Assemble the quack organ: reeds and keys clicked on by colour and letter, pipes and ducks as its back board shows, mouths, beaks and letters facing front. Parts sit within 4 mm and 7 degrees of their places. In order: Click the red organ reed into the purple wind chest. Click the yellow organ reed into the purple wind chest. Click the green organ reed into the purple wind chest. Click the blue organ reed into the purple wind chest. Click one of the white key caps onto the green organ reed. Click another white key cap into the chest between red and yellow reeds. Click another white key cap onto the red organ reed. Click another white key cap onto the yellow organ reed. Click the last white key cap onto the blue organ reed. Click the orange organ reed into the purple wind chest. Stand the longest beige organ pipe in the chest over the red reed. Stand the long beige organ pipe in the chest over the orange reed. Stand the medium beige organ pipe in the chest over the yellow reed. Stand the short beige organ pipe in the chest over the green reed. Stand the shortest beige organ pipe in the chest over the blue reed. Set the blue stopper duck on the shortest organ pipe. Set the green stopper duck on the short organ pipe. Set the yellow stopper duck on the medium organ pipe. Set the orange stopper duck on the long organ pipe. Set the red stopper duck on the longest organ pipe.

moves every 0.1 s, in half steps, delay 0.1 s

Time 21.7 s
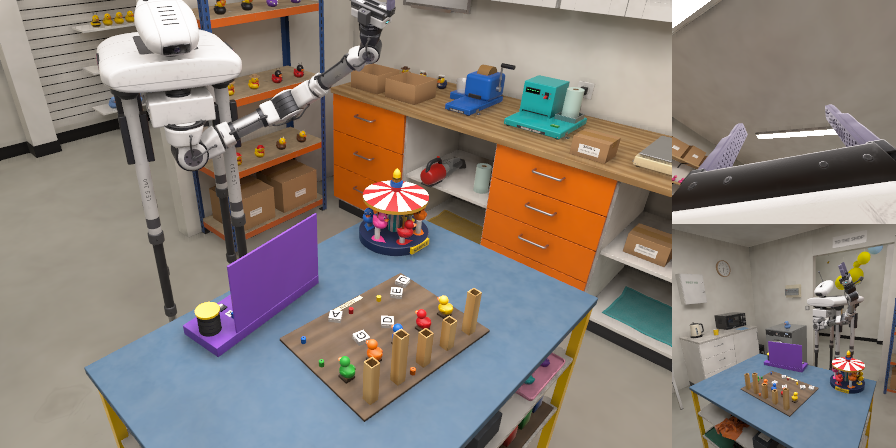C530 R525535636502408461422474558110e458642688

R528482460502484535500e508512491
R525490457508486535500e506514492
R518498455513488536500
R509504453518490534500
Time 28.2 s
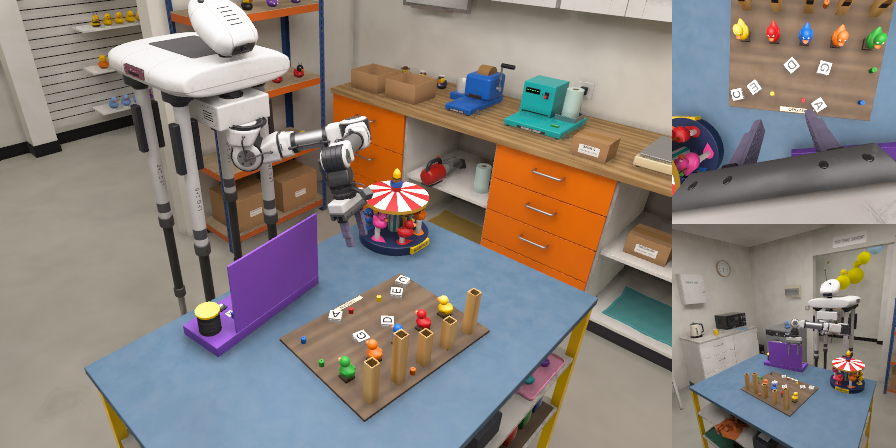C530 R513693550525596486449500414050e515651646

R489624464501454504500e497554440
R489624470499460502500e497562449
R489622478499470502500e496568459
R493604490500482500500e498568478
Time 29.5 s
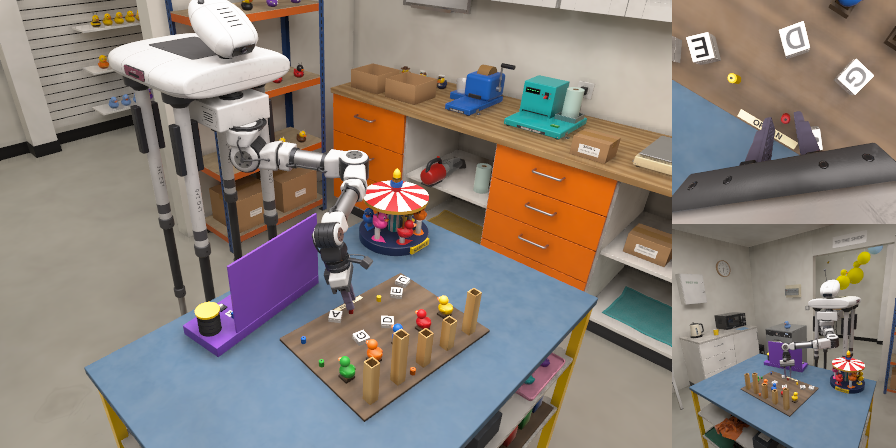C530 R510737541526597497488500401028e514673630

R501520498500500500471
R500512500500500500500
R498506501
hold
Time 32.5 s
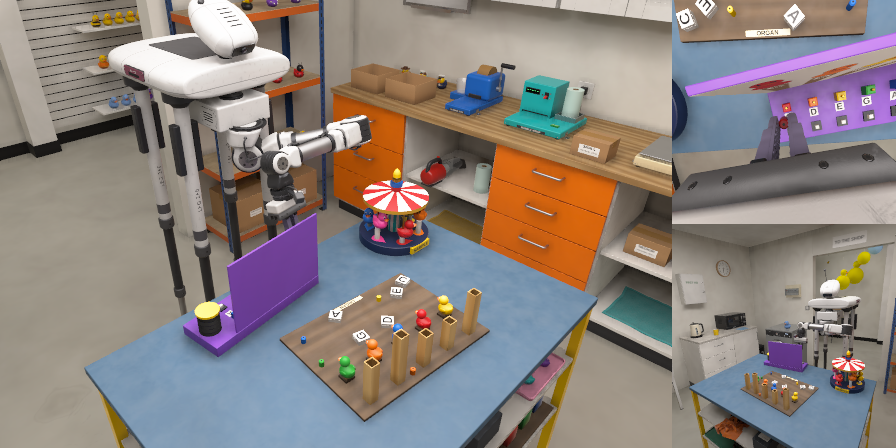C530 R469708577519597484437499422013e516654655

R504578499e505538496
R502544499e501520496
R502522499
hold
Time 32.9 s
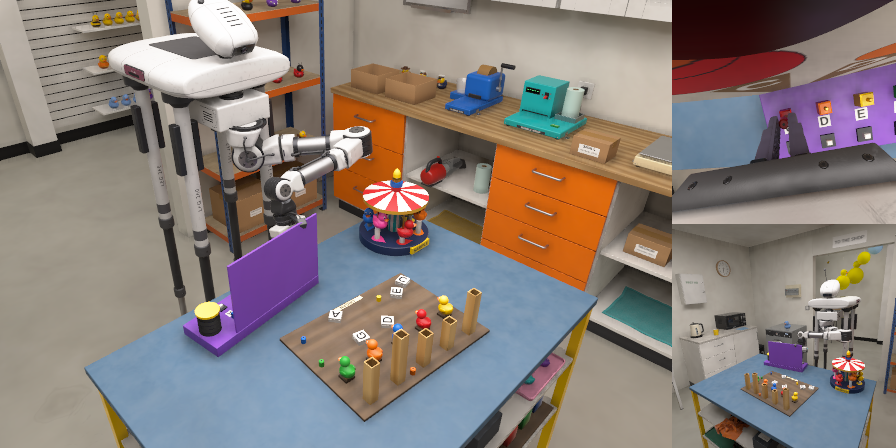C530 R470726577519597483437499422013e517662654

hold
hold
hold
R499510498
R498518499
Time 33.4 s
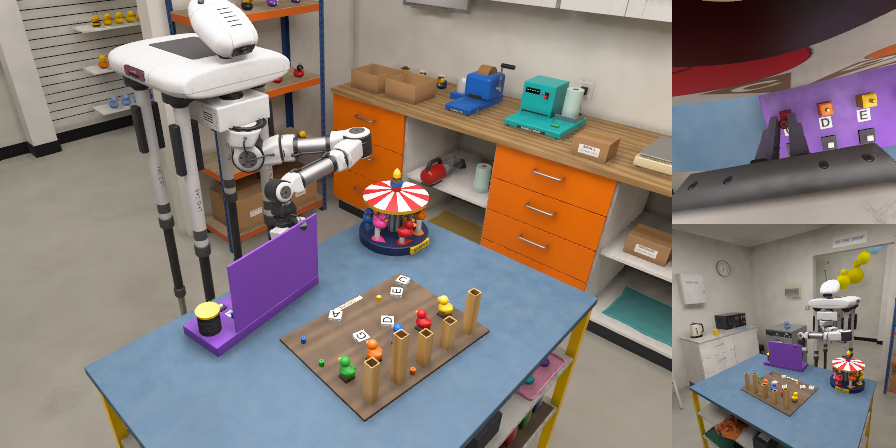C530 R470727577519597483437499422013e517662654

R498522499
R500520500500502500500
R500524500
R500532500
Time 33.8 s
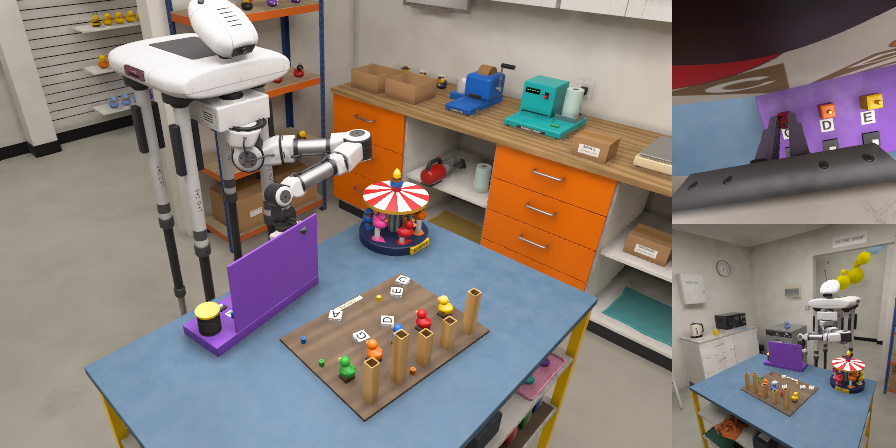C530 R470730576519597483437499422013e517664654

R500534500
R501524502
R501510502
R500498500
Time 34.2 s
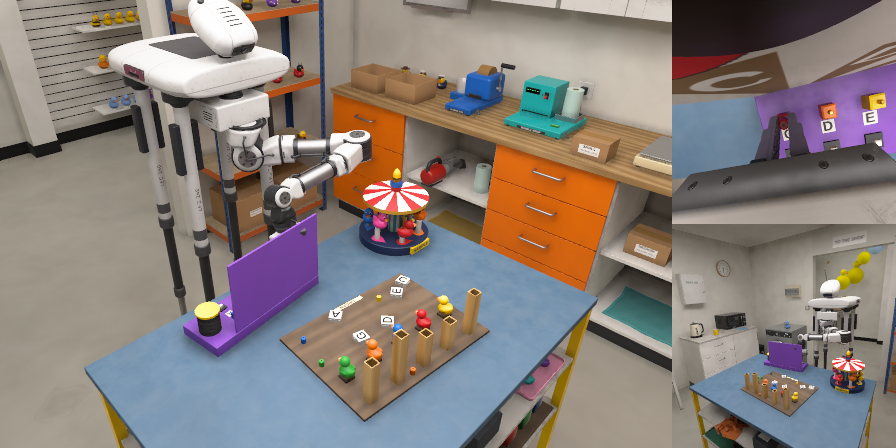C530 R470731576520596483437499423013e517665653

R500496500
hold
hold
R500500500
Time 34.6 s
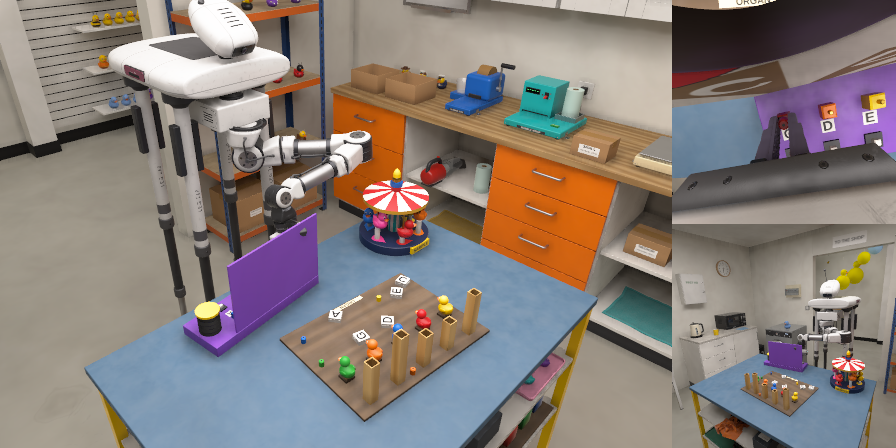C530 R470731576519597483437499423013e517665654

hold
hold
hold
R500500500500500500512
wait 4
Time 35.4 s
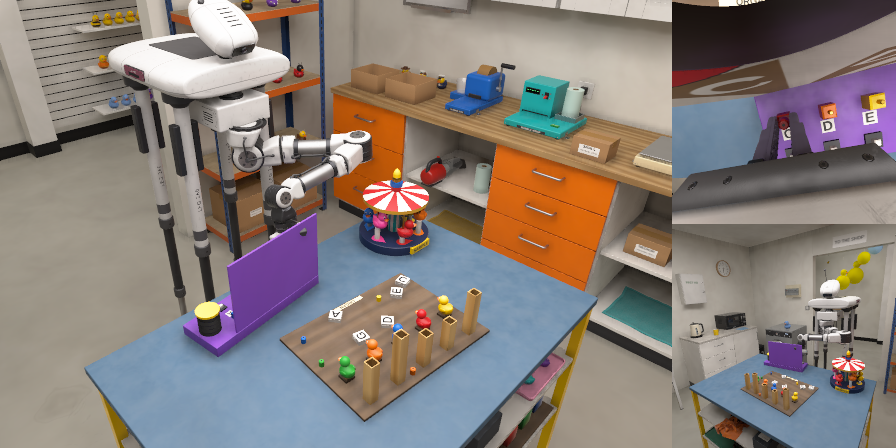C530 R470731576519597483437499423023e517665653

hold
R499496502
R497486503
R493464504
R490432507
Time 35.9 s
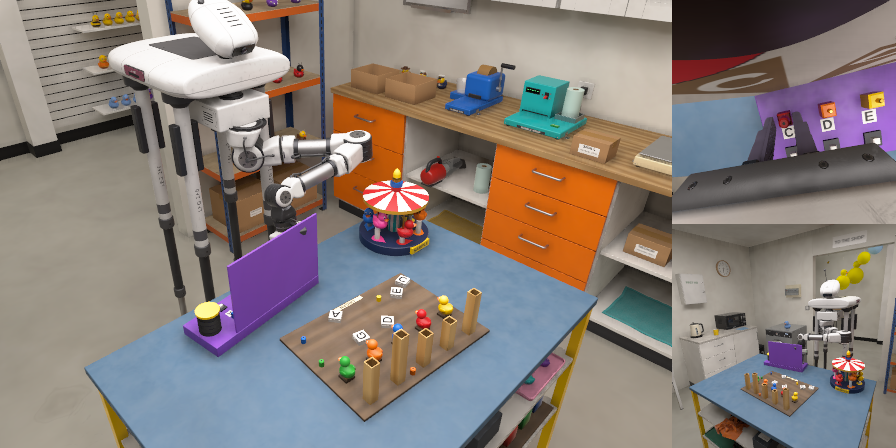C530 R469730577519597483437499423025e517665654

R486404510e493450506
R489384512e491440511
R496374507500498500500e489438512
R509368502e487442512
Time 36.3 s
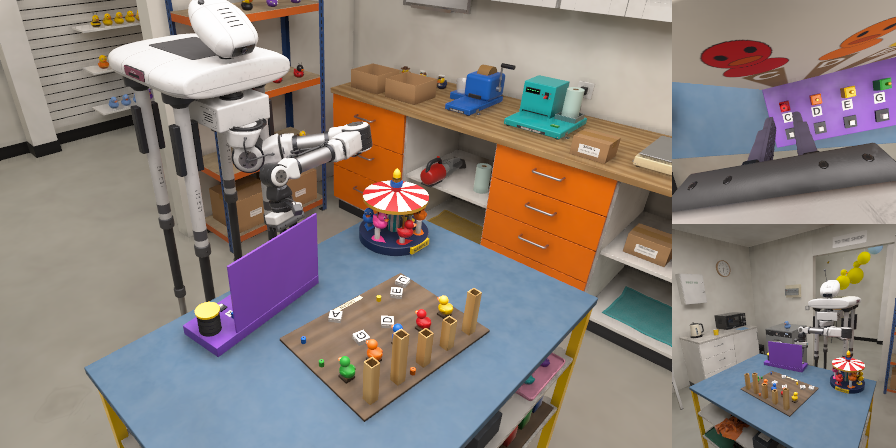C530 R467712579519597483436499423025e516656655

R526372495501498502503e487452514
R548382486e490464515
R572404475e493478512
R597440463e498496507
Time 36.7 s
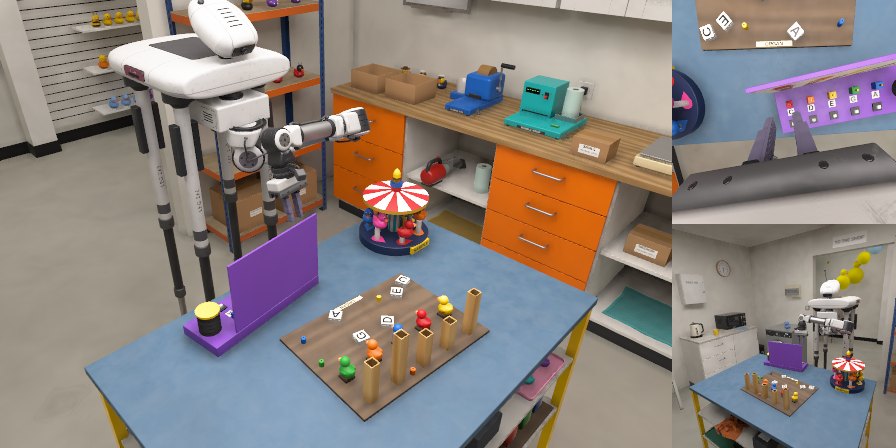C530 R472686578519597483437499422025e514646658

R614480456e503512503
R620520454499498498500e506524500
R614552456499498498500
R605576459
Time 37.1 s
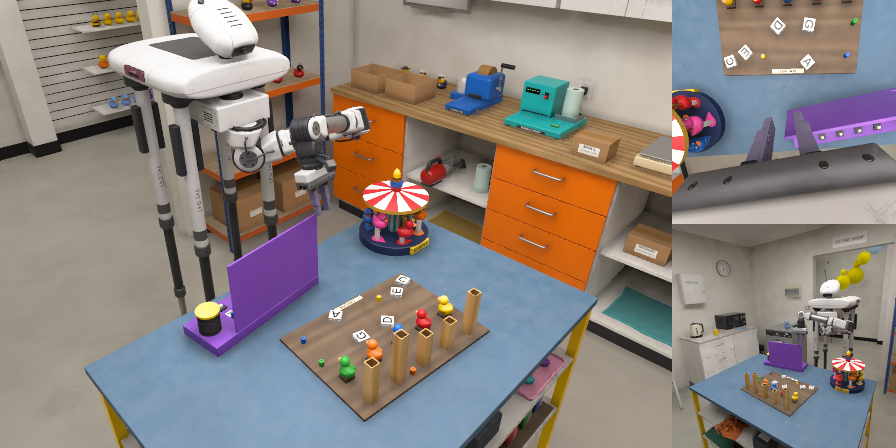C530 R493680569519597484438499422028e514647659

R595590462
R586602466499498498500e510554491
R577610471e508554491
R565616474e507556494
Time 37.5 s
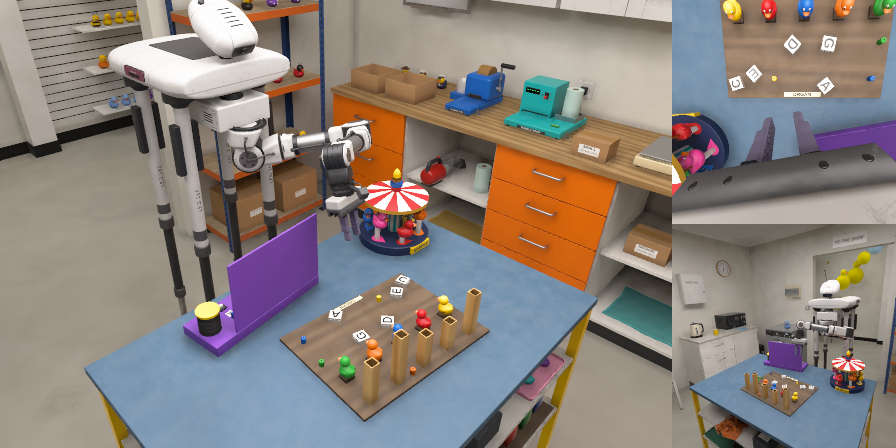C530 R513697561519597484438499421028e517658657

R558622477e505562488
R548626480e505564488
R539620482e500558487
R528598488499500498500
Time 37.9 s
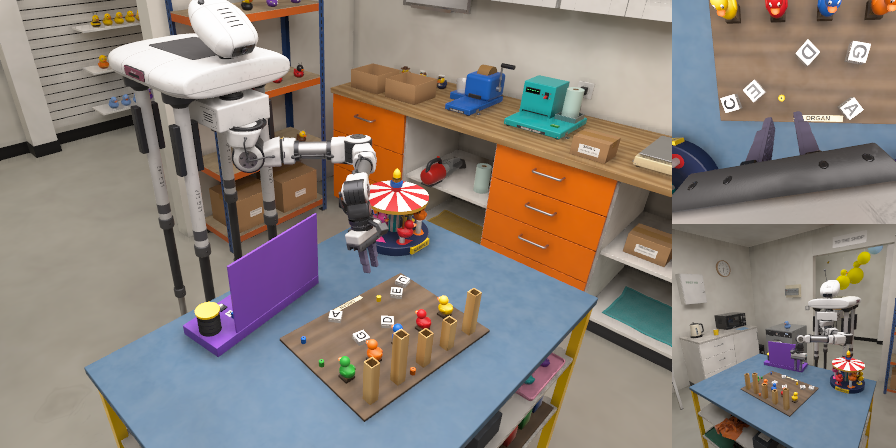C530 R525721556519597484439499421028e518670655

R516570491
R507538494
R504518499
R502506499
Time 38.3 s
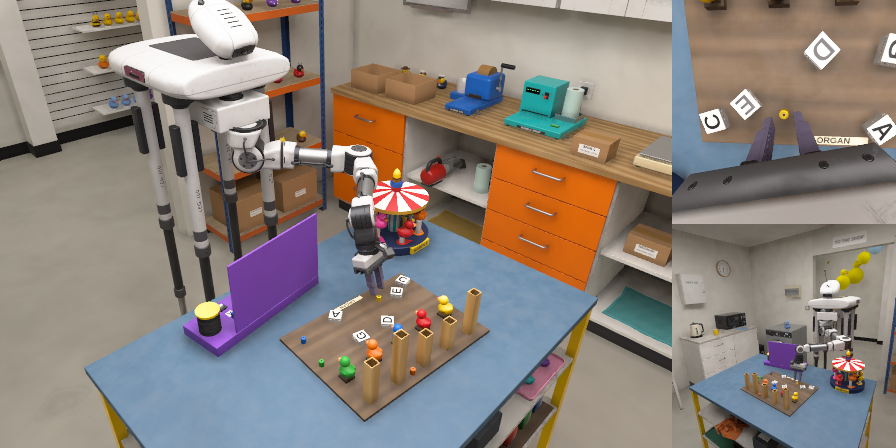C530 R529736554519597484439499421028e517678653

R500502500
hold
hold
R501512498
R505524496e498508494
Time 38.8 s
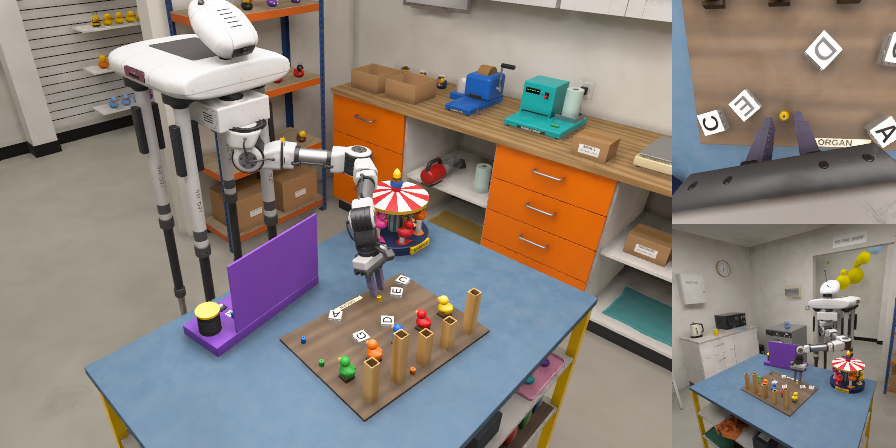C530 R529737554520597484439499421028e517678654

R505526496e498506494
R503518497500500500472
R502512499
R502506499
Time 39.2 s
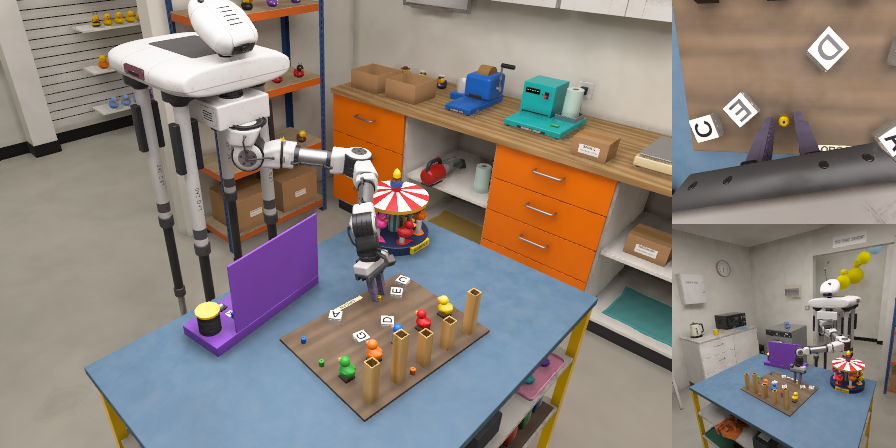C530 R530741553520597484439499421028e517680653

hold
hold
hold
hold
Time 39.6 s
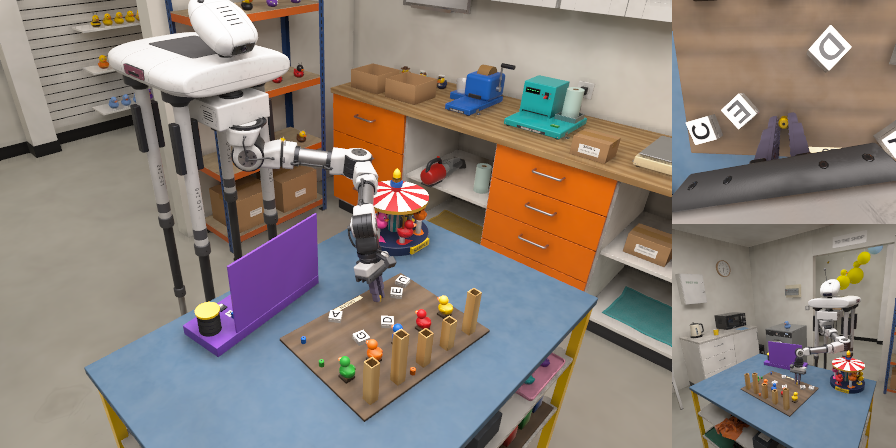C530 R530742553519597484439499421013e517680653

hold
R498490501
R494476502
R482440503
R471408507e504450505
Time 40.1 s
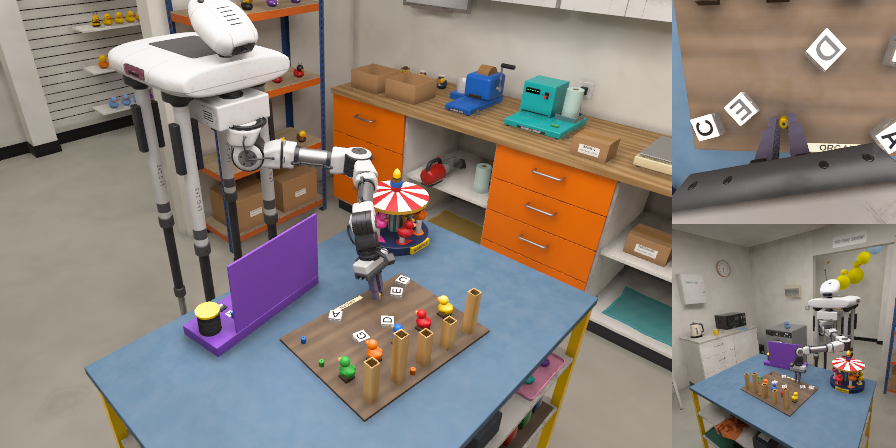C530 R529739554519597483439499421013e517679653

R461386509e504438505
R451380510
R443380511e498440501
R434390511e496438499
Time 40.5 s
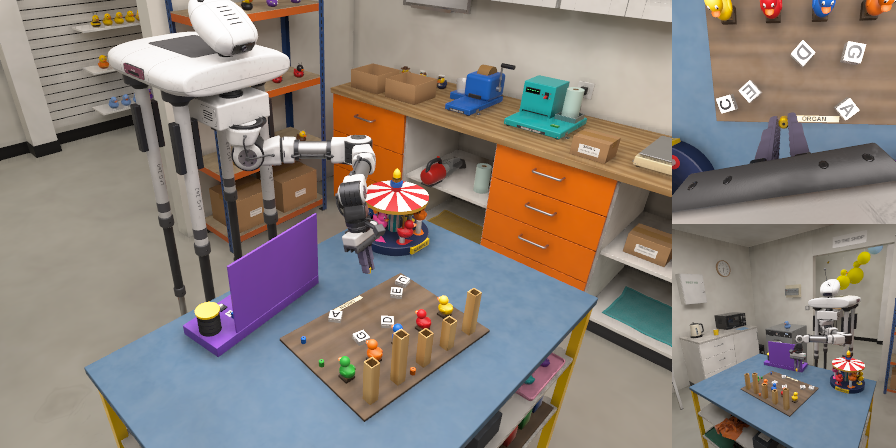C530 R521715556520597483439499421013e518668654

R428392509
R419396509501502502500
R411404510
R403412510e489446476
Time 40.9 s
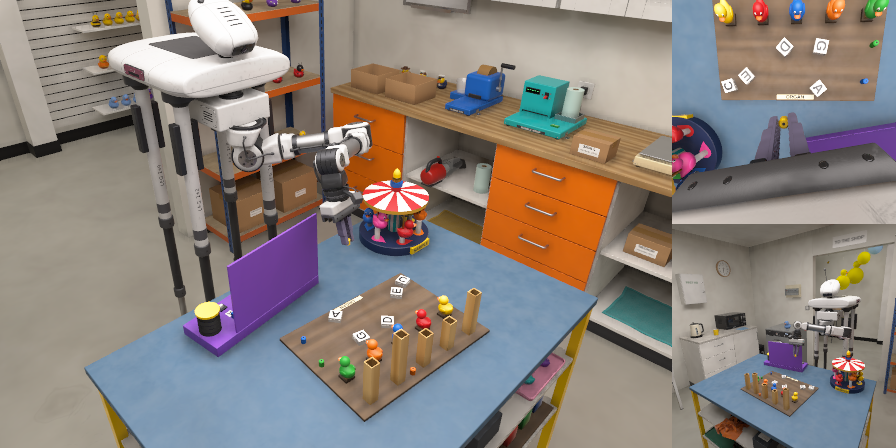C530 R505693558520597483438499421013e516656653

R393424506e485440469
R385436505e482444461
R378456503e481456451
R375478499500502500500e479462442
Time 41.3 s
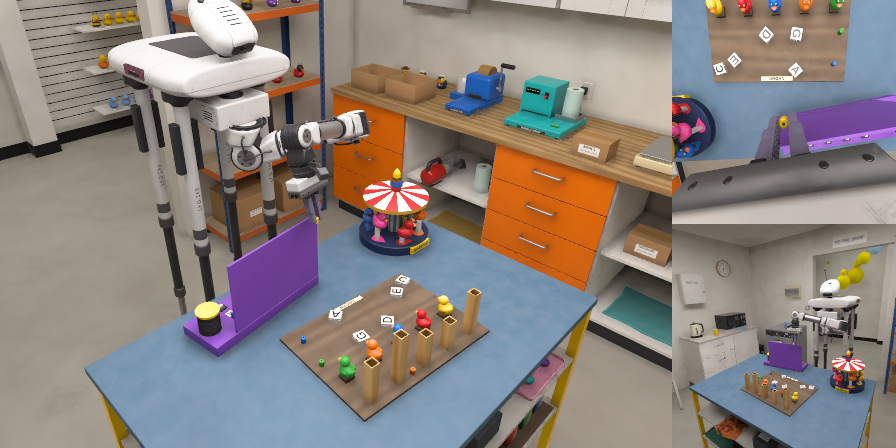C530 R483678560520597483438499421013e513645647

R377512494e479474435
R384544488e482490430
R404578485e486510431
R428602482e490526436
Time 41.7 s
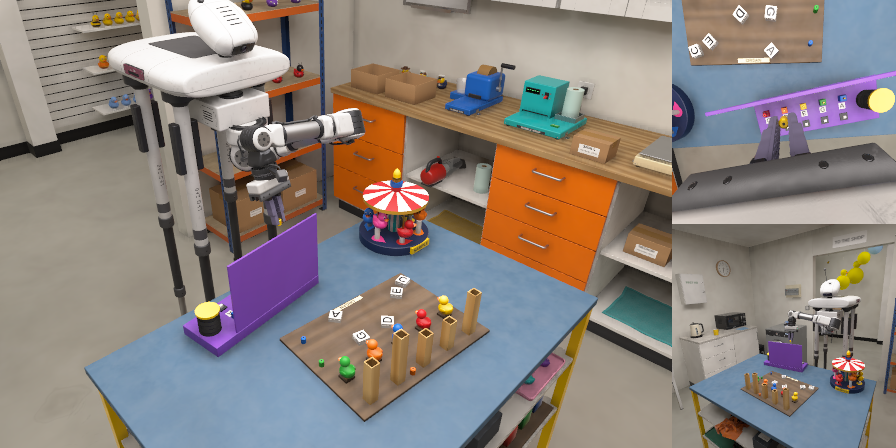C530 R458682559520597483438500422013e509639634

R453618483e497544449
R472624481e500552456
R489628483e504554470
R501624483500502500500
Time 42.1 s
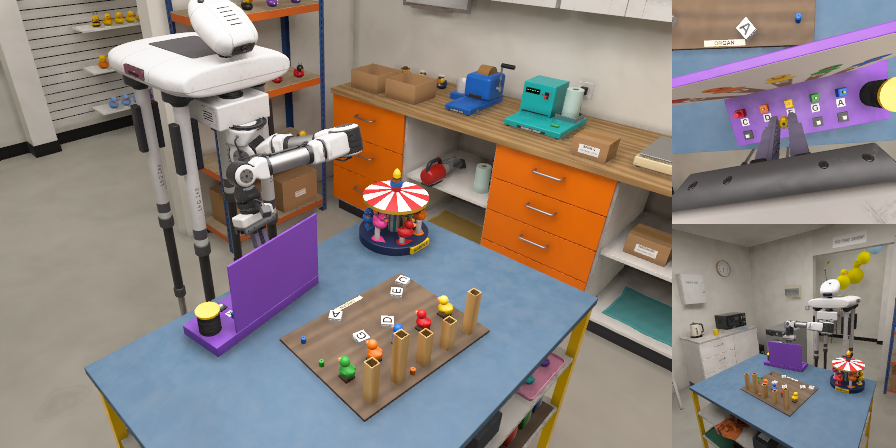C530 R449707555519597484438500422013e507647622

R507602488
R508574491
R505542496
R504520499
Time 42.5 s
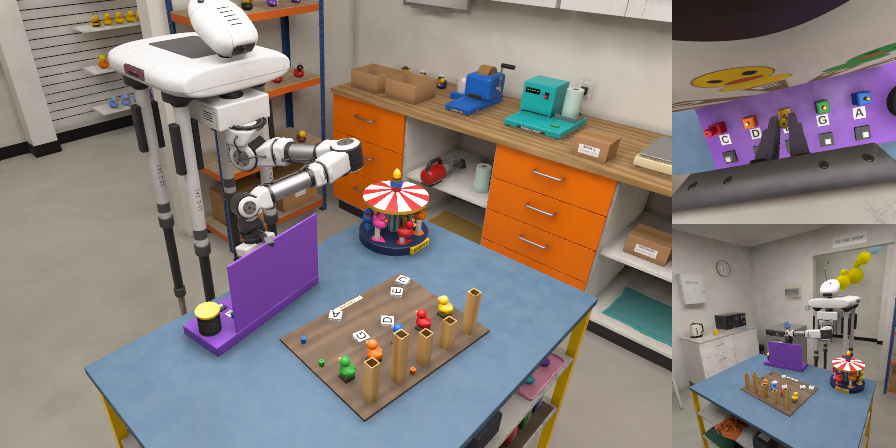C530 R450726553519597484437500422013e508657618

hold
hold
hold
R500508500
R499516498498500499500e499498498
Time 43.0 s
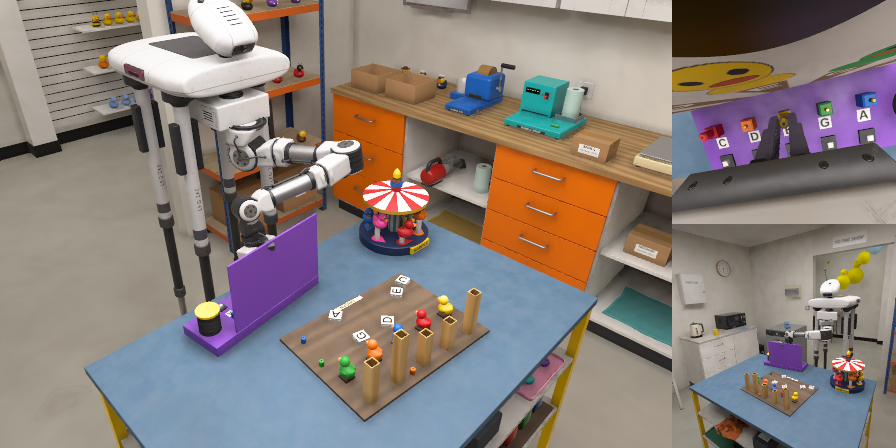C530 R450727553519597484437499422013e508659618

R499520498e499504496
R500518500e499508496
R500524500e499512496
R500532500
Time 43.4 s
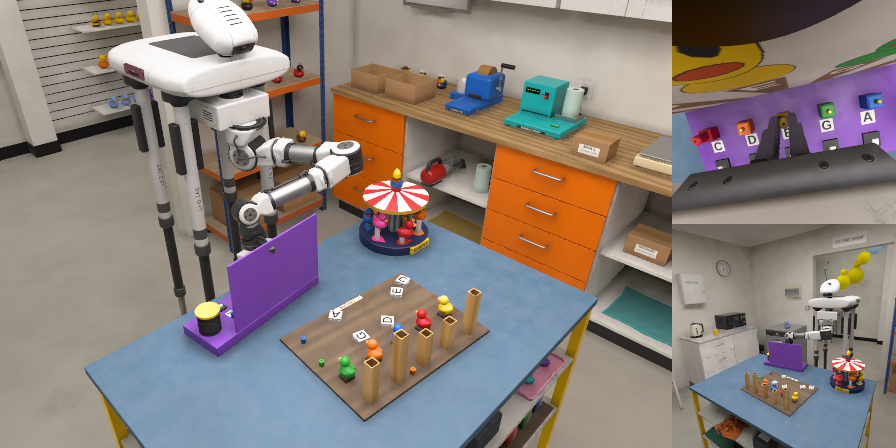C530 R450730552520596482437499422013e508659618

R500532500
R500526500
R500514500
R500502500
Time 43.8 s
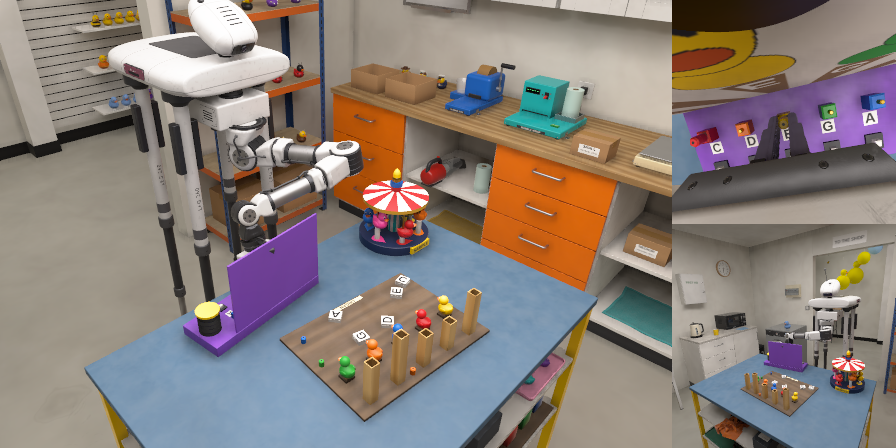C530 R450731552521596482437499422013e508660617

R500500500
R500498500
hold
hold
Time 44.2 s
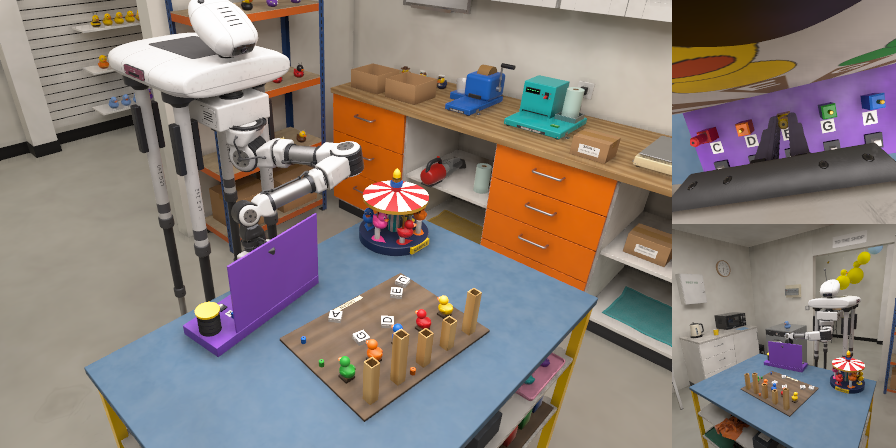C530 R450731552520596483437499422013e508660618

R500498500500500500511
hold
hold
hold
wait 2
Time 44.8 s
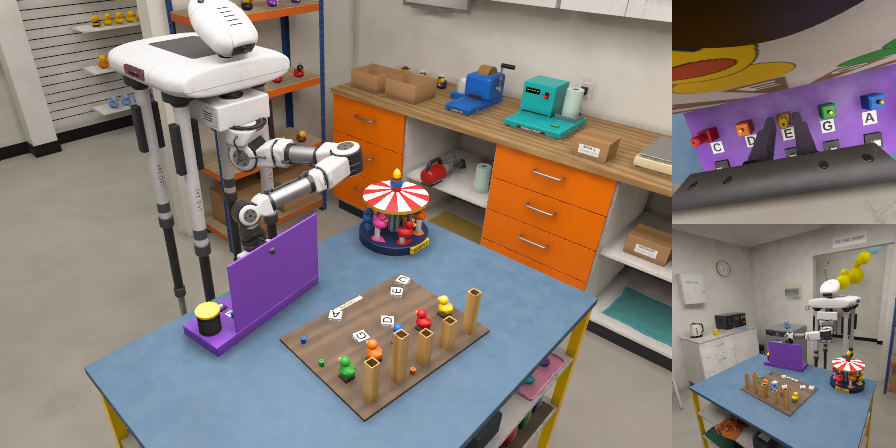C530 R450731552520596483437499422024e508660618

hold
hold
Re498484499
Re491456497
Re484434494
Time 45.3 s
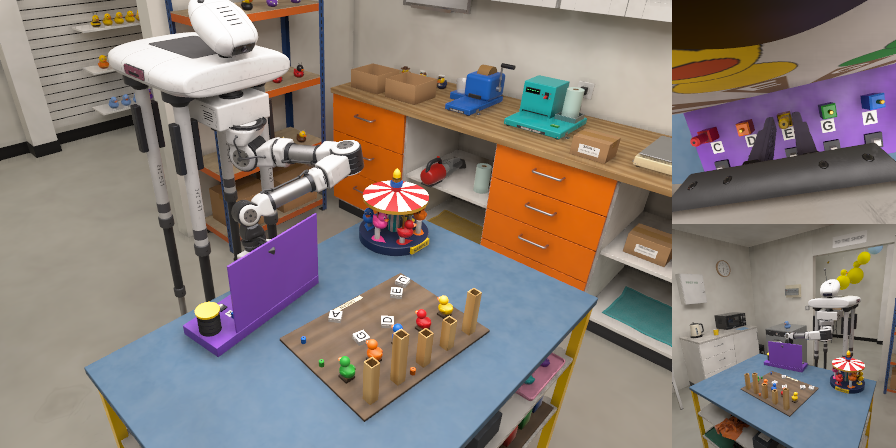C530 R450731552520596483437499422024e508659618

R500500500e479430494
Re477430494
Re480444496
hold
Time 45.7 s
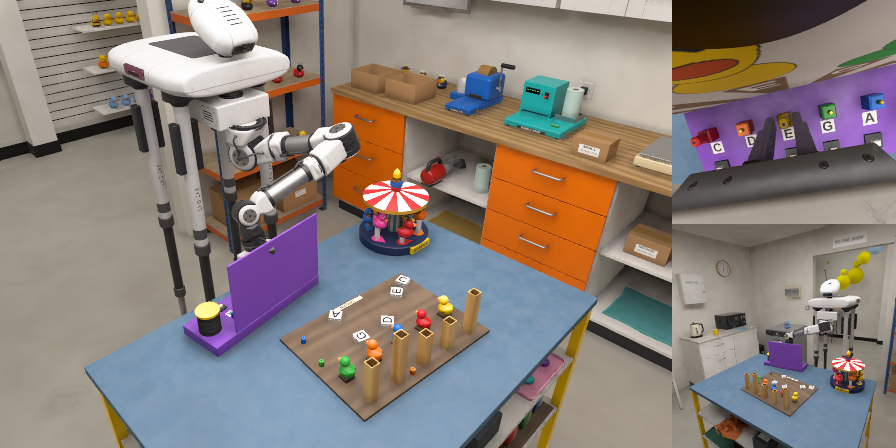C530 R450731552520596483437499422024e504645616

hold
hold
hold
R500492500
R498478501e507508508
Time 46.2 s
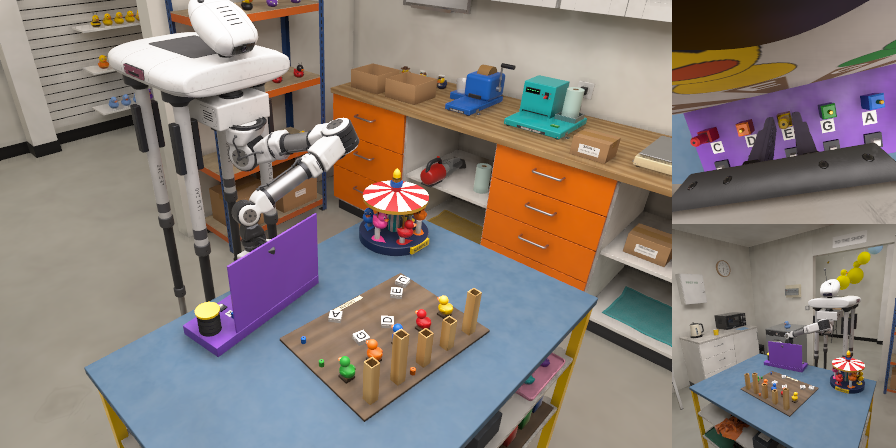C530 R450731552520597483437499422024e503641616

R495448504500502500500e511512516
R490420507500504500500e517516522
R488392508498510499500e509494524
R487378506497518497500e509494524
